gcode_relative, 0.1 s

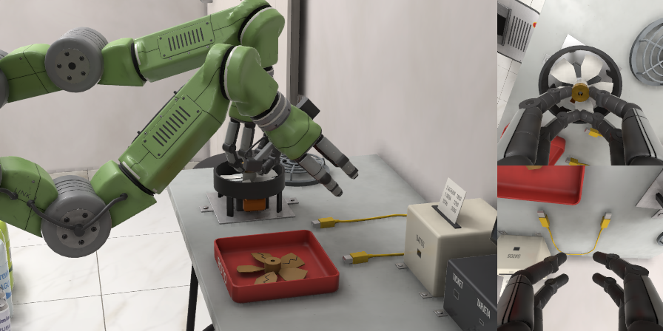R 686 -152 120, 68 6 -73, -8 100 0, 37, tips 18 -27 147, 18 27 147, -18 27 147, -18 -26 146. L 603 12 82, 0 0 -100, 91 43 0, 19, tips 19 17 146, 18 -17 146, -18 -5 142, -18 6 141. Base. Camera 211 -1291 609, 26 90 -36, 96 -28 0

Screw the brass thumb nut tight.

T1 G91 G1 X0.0 Y0.0 Z0.0 A0.0 B0.0 C0.0 S37.0
T2 G91 G1 X-5.1 Y-0.4 Z-0.2 A0.0 B0.0 C-12.8 S4.4
